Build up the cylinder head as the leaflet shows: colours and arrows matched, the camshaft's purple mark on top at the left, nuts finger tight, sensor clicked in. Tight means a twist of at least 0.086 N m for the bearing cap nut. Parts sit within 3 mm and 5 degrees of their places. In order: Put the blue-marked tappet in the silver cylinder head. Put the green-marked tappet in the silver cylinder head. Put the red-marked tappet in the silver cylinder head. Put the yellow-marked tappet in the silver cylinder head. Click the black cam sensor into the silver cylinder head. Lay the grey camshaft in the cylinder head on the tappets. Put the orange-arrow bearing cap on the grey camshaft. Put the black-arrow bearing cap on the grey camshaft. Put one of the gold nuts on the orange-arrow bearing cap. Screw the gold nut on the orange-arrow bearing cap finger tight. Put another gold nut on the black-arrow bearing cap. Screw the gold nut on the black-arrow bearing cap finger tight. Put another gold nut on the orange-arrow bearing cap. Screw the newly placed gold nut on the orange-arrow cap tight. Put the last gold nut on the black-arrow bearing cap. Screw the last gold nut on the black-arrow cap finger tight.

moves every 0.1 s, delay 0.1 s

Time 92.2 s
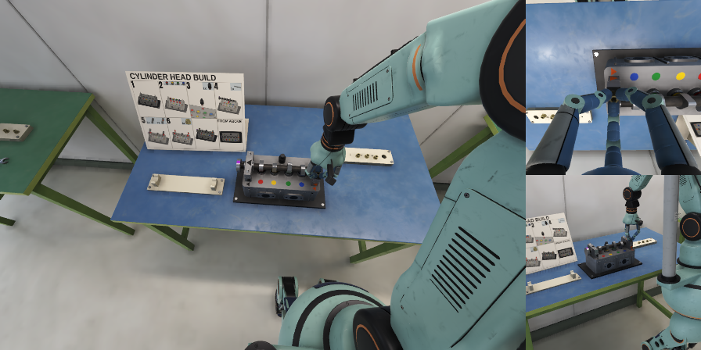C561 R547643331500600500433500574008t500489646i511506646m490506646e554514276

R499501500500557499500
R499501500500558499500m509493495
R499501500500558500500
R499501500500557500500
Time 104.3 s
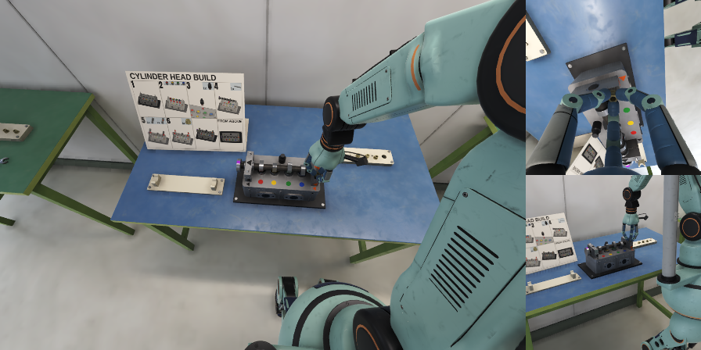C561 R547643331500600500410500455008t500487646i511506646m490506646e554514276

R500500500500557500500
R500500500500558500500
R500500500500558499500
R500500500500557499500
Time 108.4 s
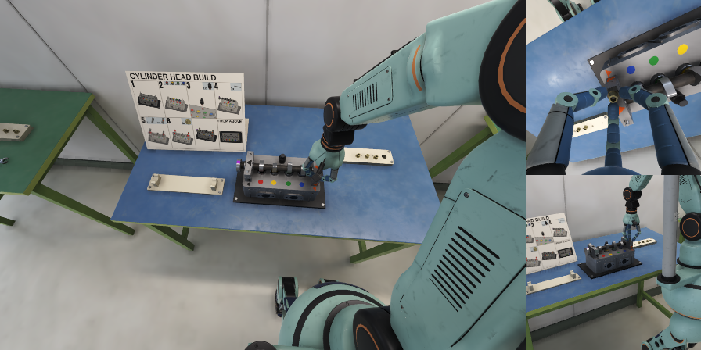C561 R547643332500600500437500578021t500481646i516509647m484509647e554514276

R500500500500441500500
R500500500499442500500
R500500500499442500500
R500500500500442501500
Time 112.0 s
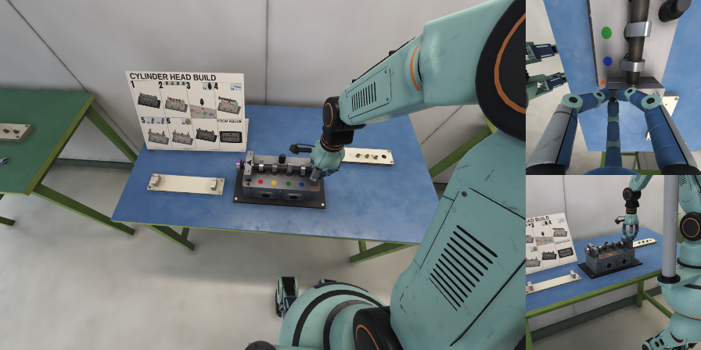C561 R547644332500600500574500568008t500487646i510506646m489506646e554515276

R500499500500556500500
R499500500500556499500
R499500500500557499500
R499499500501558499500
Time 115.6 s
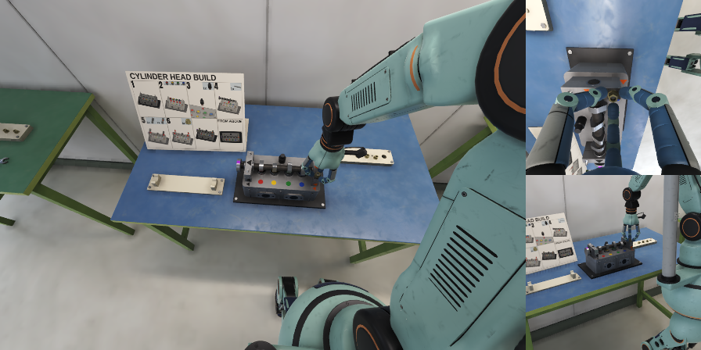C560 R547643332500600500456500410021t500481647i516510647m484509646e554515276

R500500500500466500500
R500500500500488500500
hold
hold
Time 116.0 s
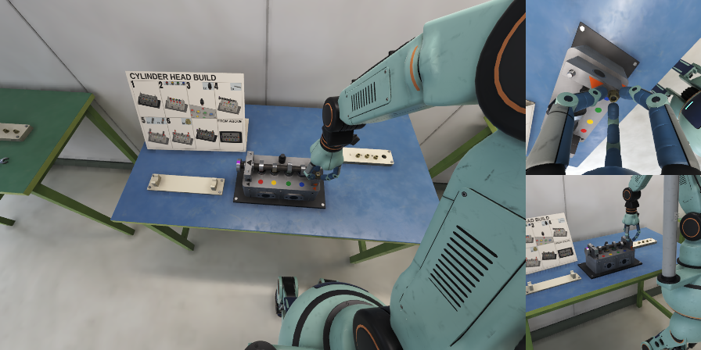C561 R547643332500600500496500400021t500481647i516510647m484509646e554515276

Rt500505500i495497500m504498500
hold
Rt500505500i495497500m504498500
Rt500505500i495496500m504497500
Rt500503500i499499499m504497500
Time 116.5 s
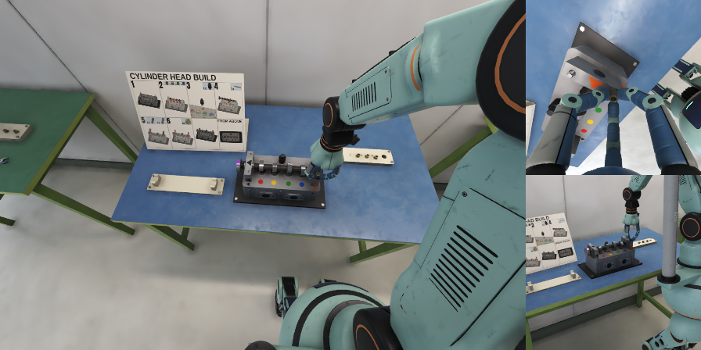C561 R547643332500600500496500400012t500486647i512507647m488507647e554515276

Rt500501500i498498499m501499500
Rt500509495i488492493m510494494
Rt500515491i480488487m518490488
R500500500500502500500t500516491i479488486m519490487
R500500500500508500500m518490488
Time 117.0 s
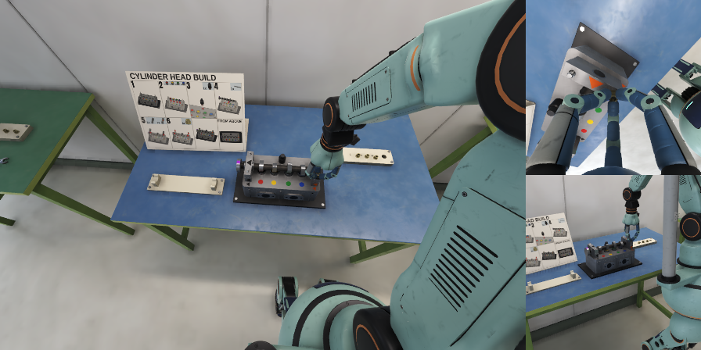C561 R547643332500600500495500400007t500488646i510506647m490506646e554515276

R500499500500518500500
R500499500500535500500
R500500500500551499500
R500500500500558499500t500516491i479488485m519489487
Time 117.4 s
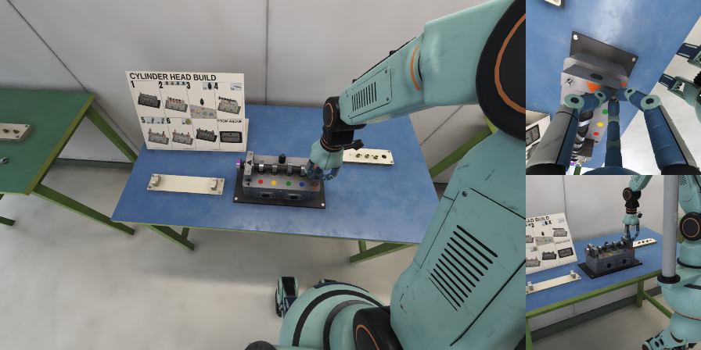C561 R547643332500600500457500410007t500489646i510506647m490506646e554515276

R500499500501559499500t500518490i476486483m521487485
R500499500501558499500t500520488i474485481m523486482
R500499500500559500500i473485480m524485481
R500499500500559500500
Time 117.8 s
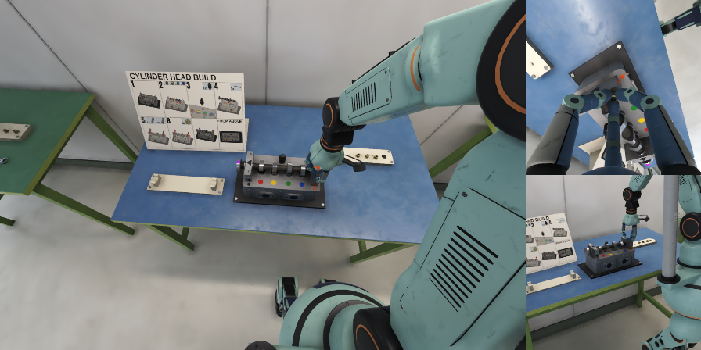C561 R547643332500600500406500466007t500489646i510506647m490506646e554515276

R500499500500559499500
R500499500500559499500
R500499500500559500500
R500499500500559500500
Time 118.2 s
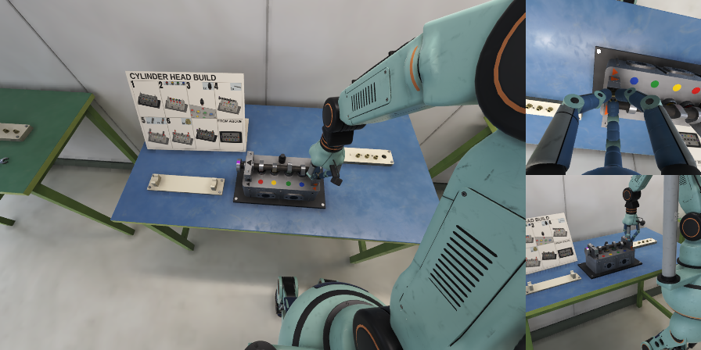C561 R547644332500600500414500551007t500488646i509506647m490505646e554515276

R500499500500558499500
R500499500500558499500
R500499500501558499500
R500499500501559499500
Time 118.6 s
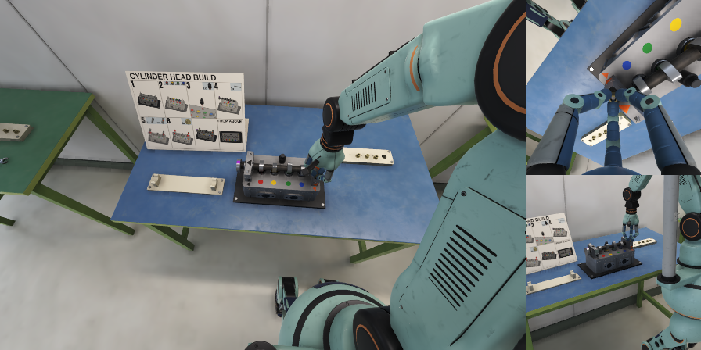C561 R547644332500600500486500599007t500488646i509506647m490505646e554515276

R500499500500559500500
R500499500500559500500
R500499500500559499500
R500499500500558499500t500521487i475484480m525487481
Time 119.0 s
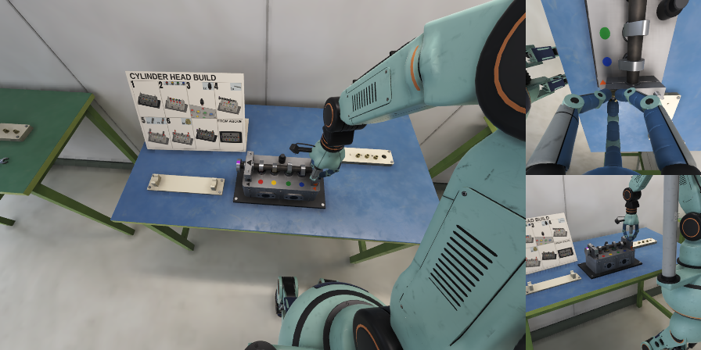C561 R547644332500600500576500565007t500488646i509506647m490505646e554515276

R500499500500557499500
R500499500501552499500
R499499500501543500500i473486480m524485481
R500499500500533500500t500515492i479491487m517487488
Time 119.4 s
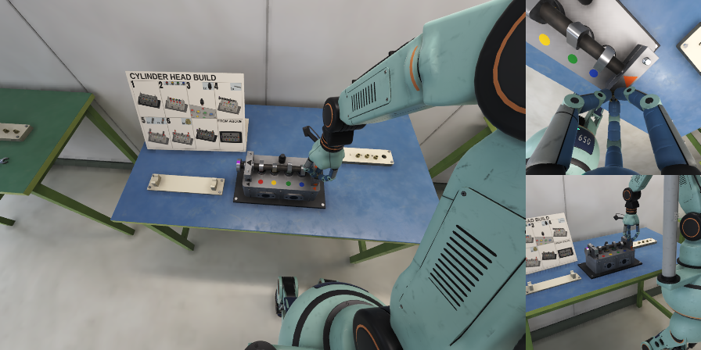C561 R547644331500600500600500490007t500489646i511504647m492508646e554515276

R500499501500526500500t500516491i476491485m517485486
R500500501500521500500t500519489i473490483m519483484
R500500501500517500500t500521488i471489480m521481482
R500499501500514500500t500521487i470490480
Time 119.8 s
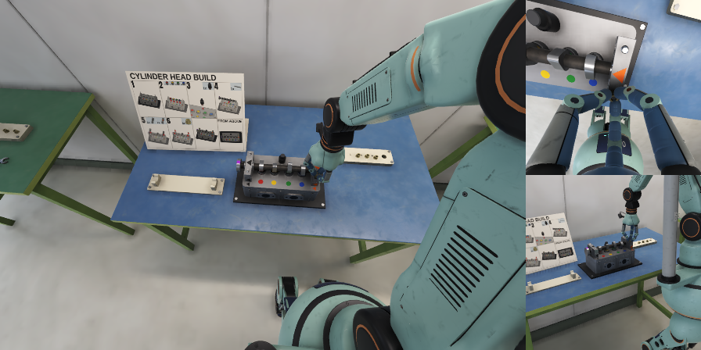C560 R547644332500600500589500455007t500488646i512503647m492508646e554515276

R500499501500512500500i470491480
R500500500500510500500m520479481
R500499500500508500500
R500499500499508500500i470492480m519477481
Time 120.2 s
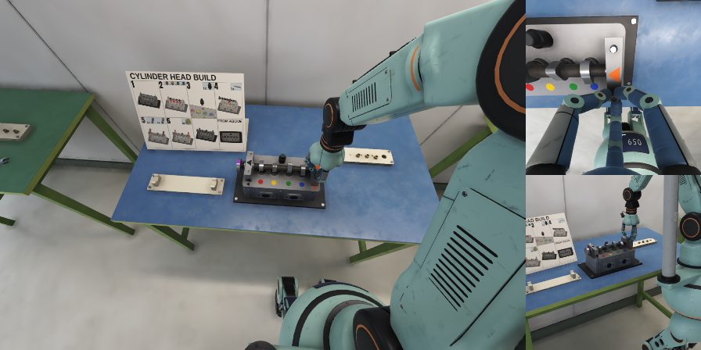C561 R547644332500600500580501440008t500489646i511503647m493510646e554515276

R500499500499507500500
R500499500500507499500t501521487i469494480m518475481
R500500499500507499500
R499500498500506500500t501520488i471496482m519474480
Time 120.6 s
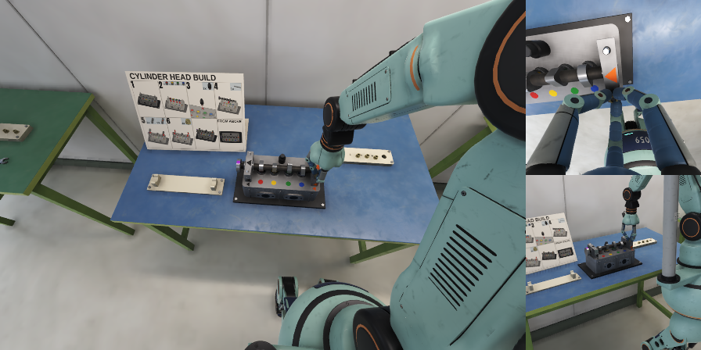C561 R547644332500600500573500432007t500489646i509502646m491510646e554515276

R499499498500505500500
R498499498500505500500
R498499498500505500500t501520488i472497482m519473479
R498499498500503500500
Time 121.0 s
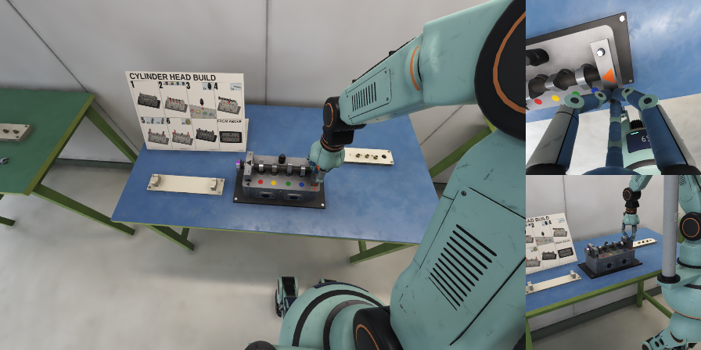C561 R547644332500600500568500427006t500489646i509502646m491510646e554515276

Rt501520488i471498482m519472479
hold
Rt501520488i471499483m519471479
Rt501515492i478496487m518478484
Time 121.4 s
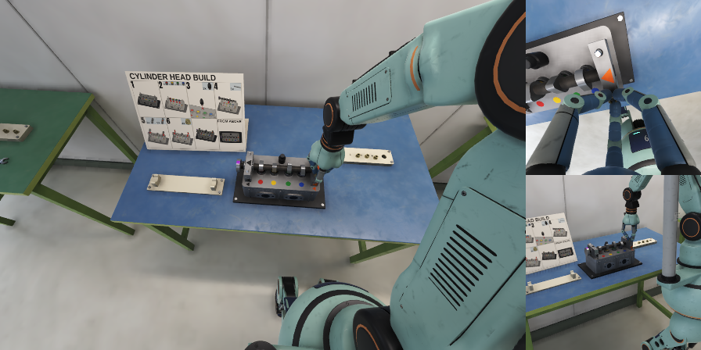C561 R547644332500600500566500425006t500489646i509503646m490509646e554515276

Rt500505497i492499496m506493496
R498498498t500499500i501500500m499501500
R498494498t500497500i502502500m497501500
R499490498t500496500i503503500m495502500
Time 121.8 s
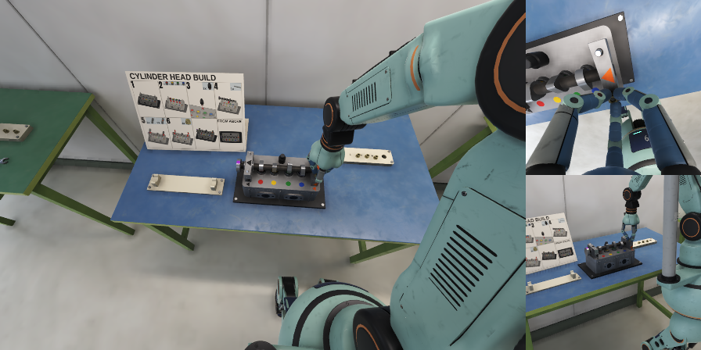C561 R547643332500600500566500425010t500488646i511503647m490511647e554515276

R499493499t500493500i506506499m493501500
R500498500t500495500m495500500
Ri504504500m497499500
Rt500499500m499499500
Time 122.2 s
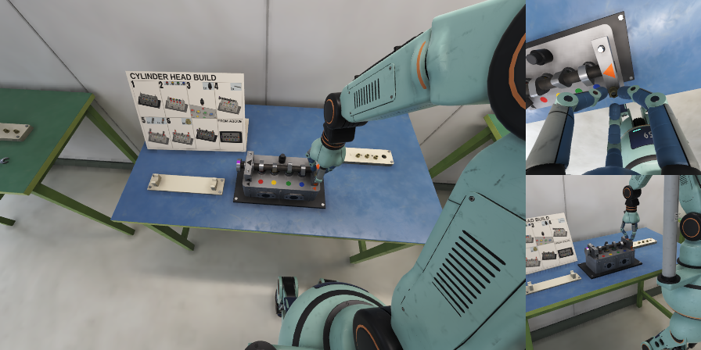C560 R547641332500600500566500425022t500481646i516508646m484512647e554514274

R500501500500498500500m500499500
R500503500500485500500
R500505500500470500500
R500505500500464501500
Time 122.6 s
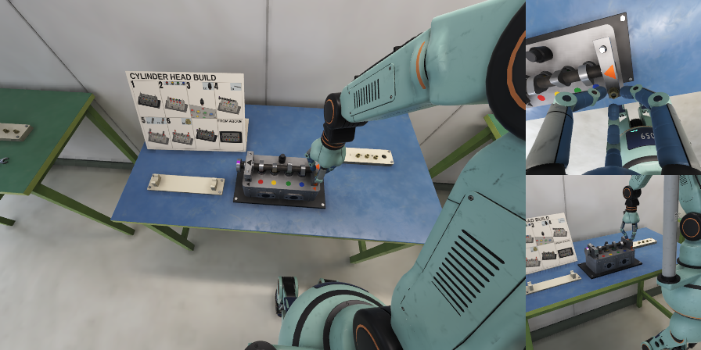C561 R547642332500600500577500436024t500480646i518510646m483510647e554514275

R500505500500465501500
R500503500500478500500
hold
R500500500
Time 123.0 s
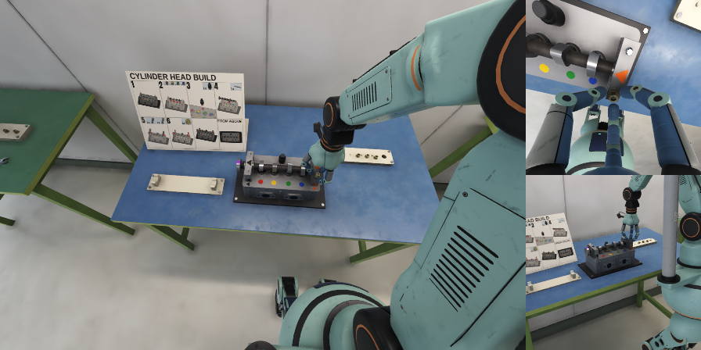C561 R547643332500600500596500471024t500480646i518510646m483510647e554515276

hold
Rt500504500i496498500m504497500
hold
Rt500504500i496498500m504497500
Rt500504500i496498500m505497500
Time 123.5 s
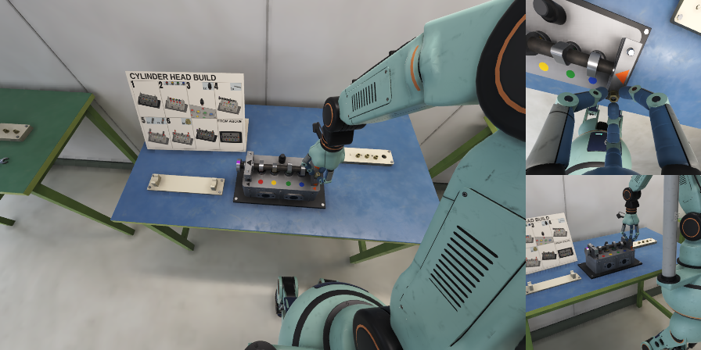C561 R547643332500600500596500472018t500483646i515508646m485508647e554515276

Rt500504500i496498500m505498500
Rt500504500i496498500m505497500
R500501500i498499500m500500499
R500501500t500507496i490495494m511494493
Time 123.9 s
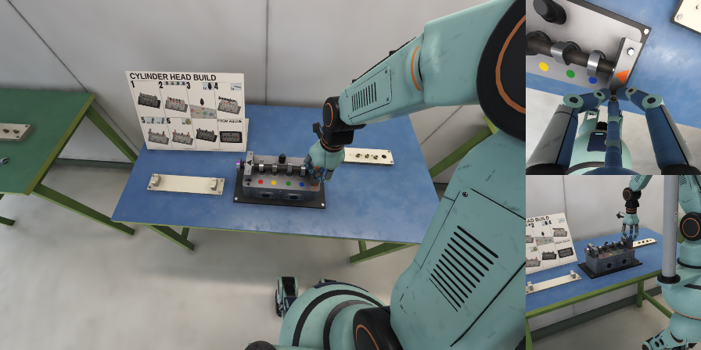C560 R547643332500600500596500471010t500487647i512507647m489506648e554515276

Rt500514492i481489487m521488486
Rt500517490i478487484m524486483
Rt500513493i482490489m519489488
hold
R500500500500502500500
R500500500500513500500
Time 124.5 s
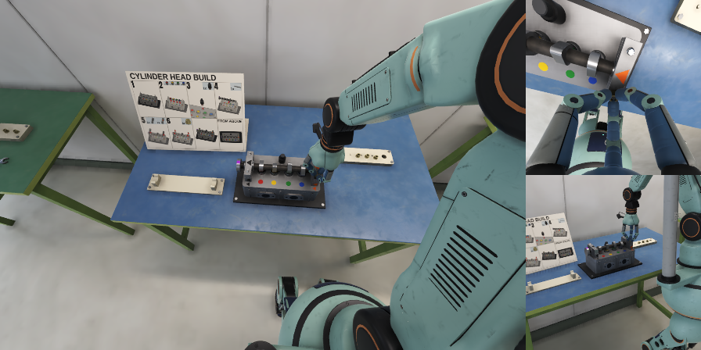C561 R547644332500600500596500471007t500489646i510506646m490506646e554515276

R500500500500523500500
R500500500500520500500
R500500500500513500500i481492488m517487488
R500500501500509500500
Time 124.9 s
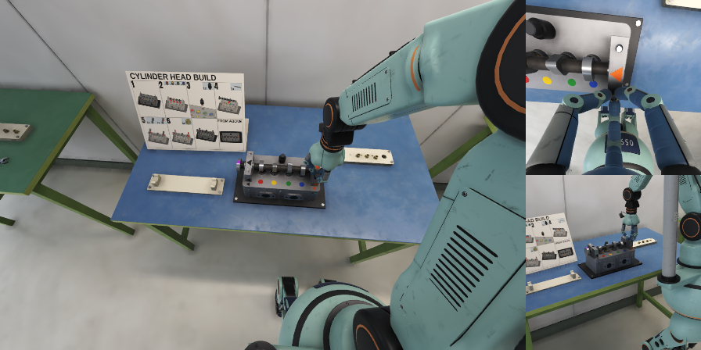C560 R547644331500600500586500449008t500488646i512504646m492507646e554515276

R500500501500507500500t500515491i477493485m518485486
R501500500500507500500t500517490i474492483m520483484
R501500500500507500500t500519488i472491481m522481481
R500499500500506500500
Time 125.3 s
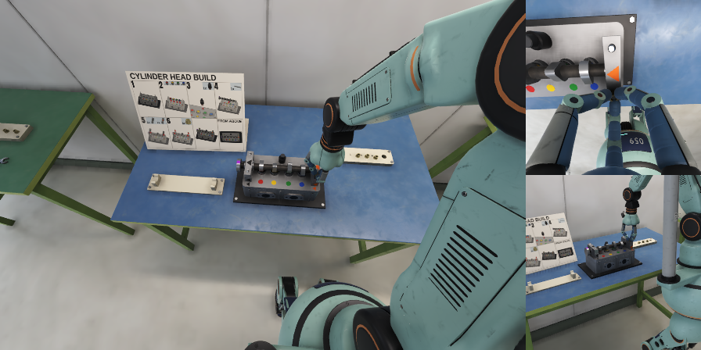C560 R547644331500600500579500439007t500488646i512504646m492507646e554515276

R500499501500505500500m521481482
R501500501500505500500
R501499500500505500500
hold
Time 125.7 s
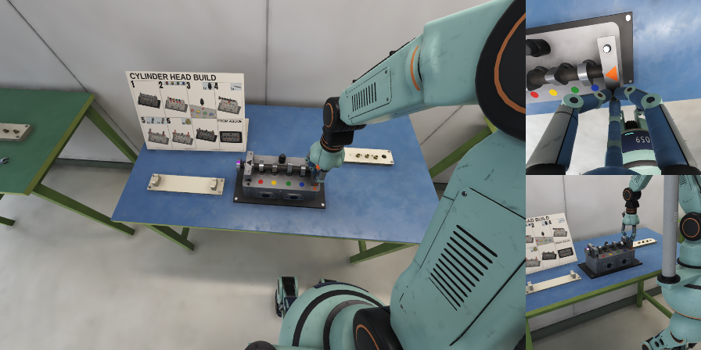C560 R547644332500600500574500433007t500489646i512504646m492508646e554515276

R501500500500502500500i471492481m521480482
hold
Ri471493481m520479482
Rt500515492i479492487m516484487
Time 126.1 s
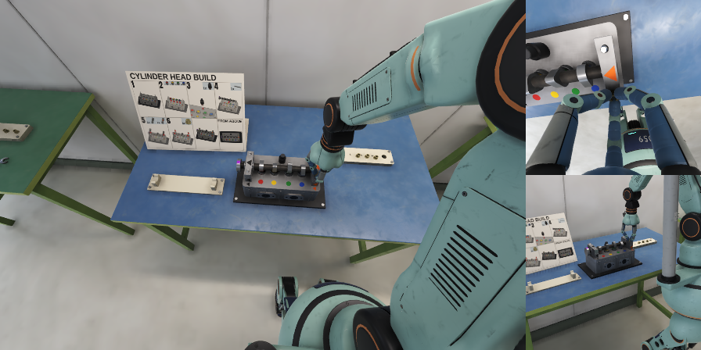C561 R547644331500600500572500431007t500489646i512504646m492507646e554515276

R500499500t500505497i492498496m506494496
R500498500t500499500i501500500m499501500
R501494501t500497500i502502500m497502500
R500490501t500496500i503503500m496502500
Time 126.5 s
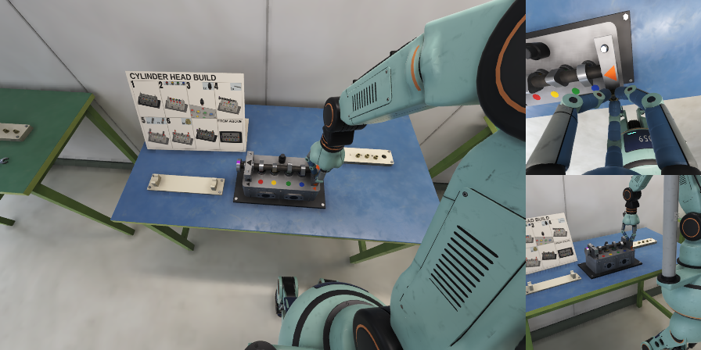C561 R547643331500600500572500431010t500487646i513504646m491508646e554515276

R500493500t500494500i504505500m493503500
Rm494502500
R500500500m496500500
hold
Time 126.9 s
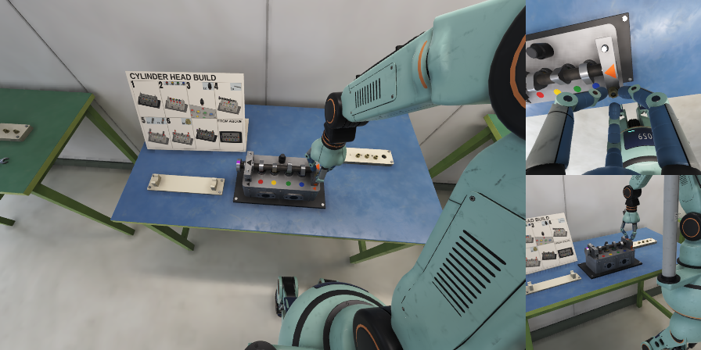C561 R547641332500600500572500431023t500480646i517509646m484511646e554514274

R501498501500497500500i500501500
R506490505500484500500
R512483512500469500500
R523489522500460500500
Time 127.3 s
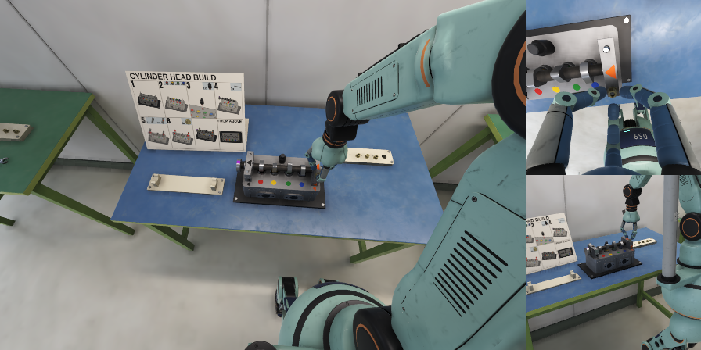C561 R548639332500600500579500439023t500480646i517509646m483510646e555513274

R533500530500456500500
R537510535500455501500
R537516534500455501500
R536519533501455500500
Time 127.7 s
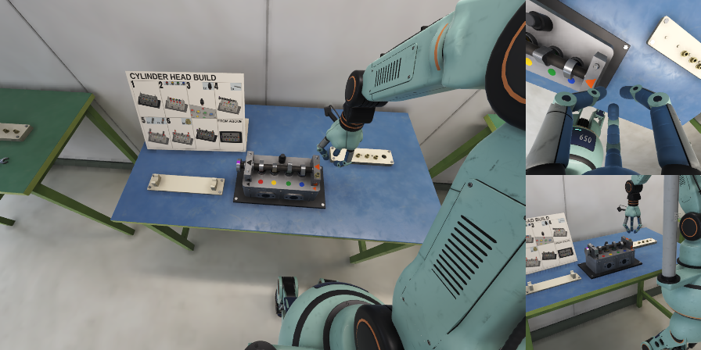C561 R563639346499600500600501506023t500480646i517510646m483510646e561520284

R535521532501455500500
R535523532501454500500
R535524532501454500500
R534525532501455500500
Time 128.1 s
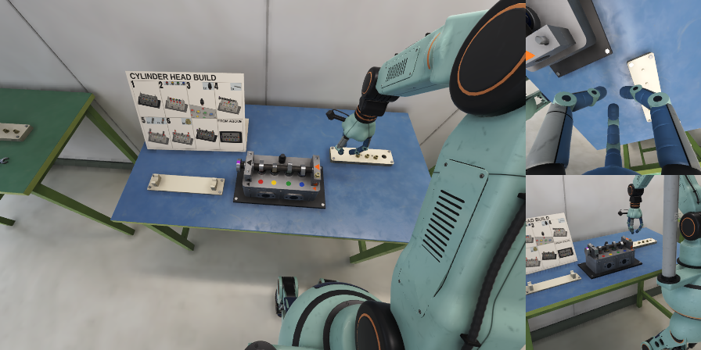C561 R576647359499600500579501561023t500480646i517510646m483510646e566528294

R532526530501455500500
R528526526501454500500
R521523520501458500500
R511514512501474500500
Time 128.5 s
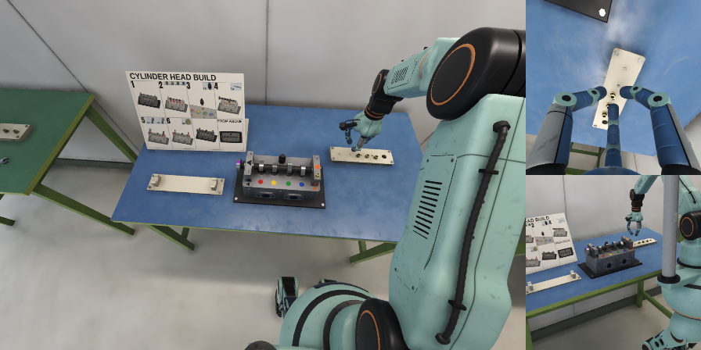C561 R591659373499600499514501599023t500480646i517510646m483510646e575546307

R504505504
hold
hold
R508494498500481500500
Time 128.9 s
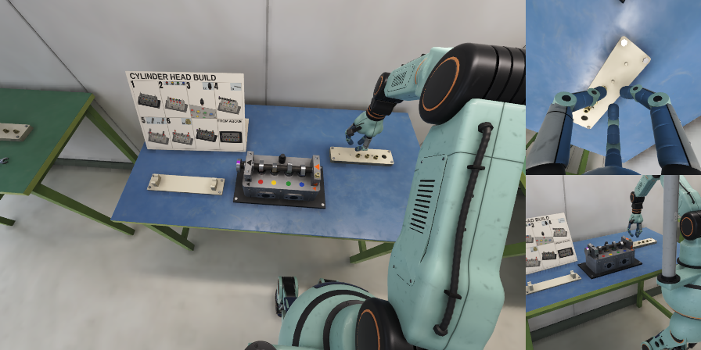C560 R594661375500600500499500600023t500480646i517510646m483510646e576547308

R518490497500461500500
R524492496500454500500
R526498495500454500500
R525505495500454501500
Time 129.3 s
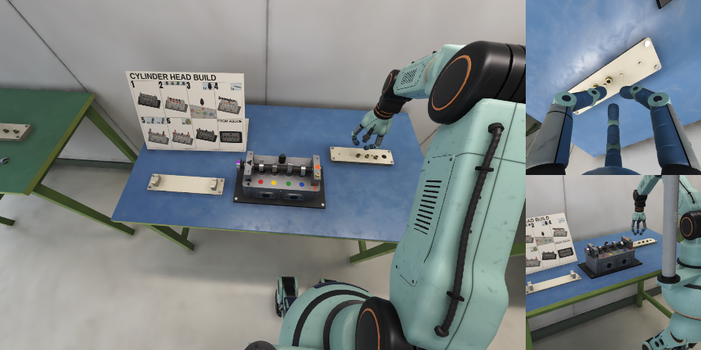C560 R602658373500600500447500585023t500480646i517510646m483510646e580546306

R522509495500457501500
R513507497500473500500
hold
hold
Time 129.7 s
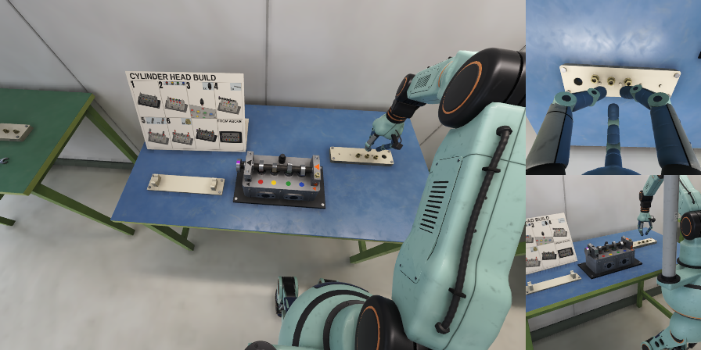C561 R609661372500600500413500549023t500480646i517510646m483510646e583548306

hold
R501510500500507500500
R502520500500513500500
R502525500500515500500
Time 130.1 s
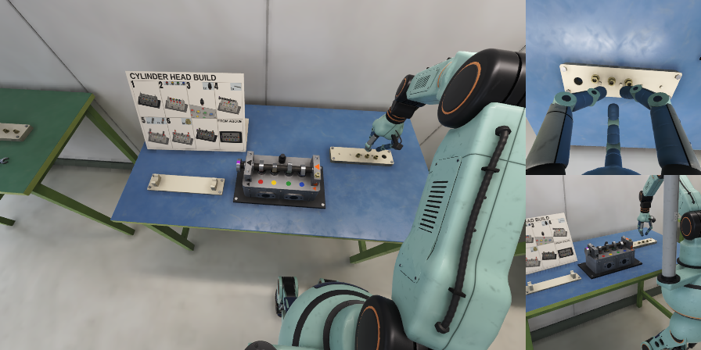C560 R609663372500600500415500552023t500480646i517510646m483510646e584549307

R501524500500514500500
R501520499500509500500
R500515499
R500508500
